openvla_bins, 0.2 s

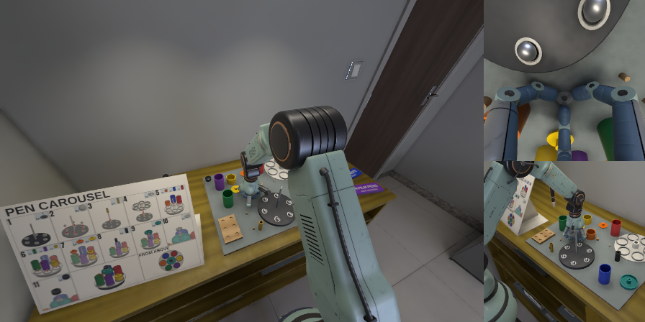R 37 189 785, 0 78 63, -92 24 -30, 24, tips 0 -19 133, 18 10 132, -18 10 132. Base. Camera 649, 0 -78 -62

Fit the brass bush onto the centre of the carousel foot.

128 128 128 128 128 128 30 128 129 128 127 127 128 130 127 128 128 128 128
